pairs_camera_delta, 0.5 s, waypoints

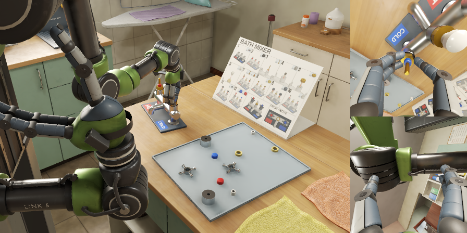R -192 -52 465, -72 -56 -41, -69 64 33, 126, tips 0 -75 146, 12 74 147, -12 74 147. L -7 -63 1415, -1 86 51, 39 -47 79, 18, tips 0 19 145, 12 -15 146, -12 -17 146. Base. Camera 1666, 0 -85 -53

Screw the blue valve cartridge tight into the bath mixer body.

R: position x=-1 y=+0 z=+0 rotation rx=+0.1 ry=+0.0 rz=+0.0 index index_x=+0 index_y=+0 index_z=+0 middle middle_x=+0 middle_y=+0 middle_z=+0 | L: position x=+0 y=+0 z=-3 rotation rx=-0.4 ry=-12.9 rz=-8.6 grip=+7 thumb thumb_x=+0 thumb_y=+4 thumb_z=+1 index index_x=+0 index_y=-4 index_z=+0 middle middle_x=+0 middle_y=-4 middle_z=+0 | base forward=+0 left=+0 turn_left=+0.0
